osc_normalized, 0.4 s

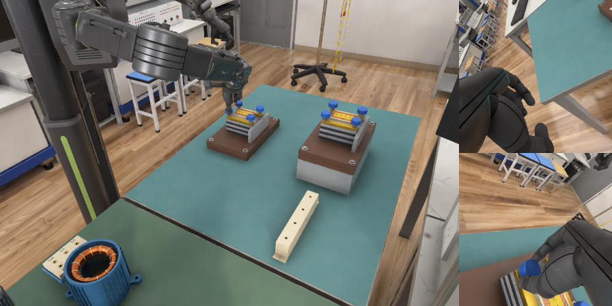R 435 -133 110, -1 0 -100, 1 100 0, 10, tips 13 24 105, 12 55 105, 5 38 59, -8 34 53, -17 33 48. L 453 289 181, 0 0 -100, -93 38 0, 16, tips 14 -20 90, 14 -59 92, 5 -36 62, -8 -34 55, -18 -33 50. Base. Camera 354 -1074 617, 7 81 -58, 99 -11 -3

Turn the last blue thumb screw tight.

[0.000, 0.000, 0.000, 0.000, 0.000, 0.000, 0.59, -0.065, -0.158, 0.047, 0.012, 0.152, 0.043, 0.000, 0.000, 0.000, 0.000, 0.000, 0.000, 0.000, 0.000, 0.000, 0.000, 0.000, 0.000, 0.000, 0.000, 0.000, 0.62, 0.000, 0.000, 0.000, 0.000, 0.000, 0.000, 0.000, 0.000, 0.000, 0.000, 0.000, 0.000, 0.000, 0.000, 0.000, 0.000, 0.000, 0.000]
